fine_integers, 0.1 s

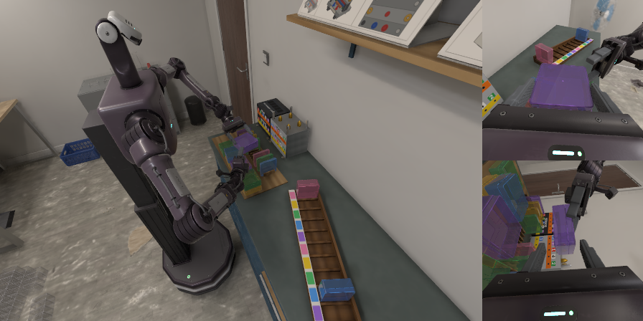R 417 -20 202, 42 91 0, 0 0 100, 60. L 449 78 228, 32 -87 -37, -94 -35 0, 98. Base. Camera 257 -844 943, 13 72 -68, 96 -26 -10
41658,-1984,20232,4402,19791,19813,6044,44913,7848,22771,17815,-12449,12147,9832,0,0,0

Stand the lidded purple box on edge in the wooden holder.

42787,193,20303,4494,19904,19761,6044,44933,7894,22770,17807,-12439,12144,8900,3,-1,1
